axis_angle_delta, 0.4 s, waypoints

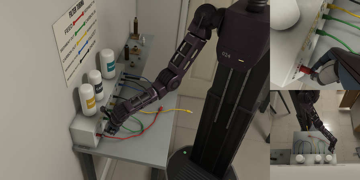R 535 -367 899, 70 -20 -69, -70 -37 -61, 0, tips 8 35 103, 14 49 107, 6 38 53, -8 36 47, -18 35 43. Base. Camera 983 240 1851, -56 -50 -67, -66 75 0

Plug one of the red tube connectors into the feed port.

position: 0.1 0.0 0.1; rotation: -0.55 -0.69 0.46 0.3; gripper: 1.3; thumb: 0.4 -1.6 0.1; index: -0.1 1.1 -0.1; middle: -0.1 0.0 0.8; ring: 0.0 -0.1 0.6; little: 0.1 -0.2 0.5
base: 0.0 0.0 0.0
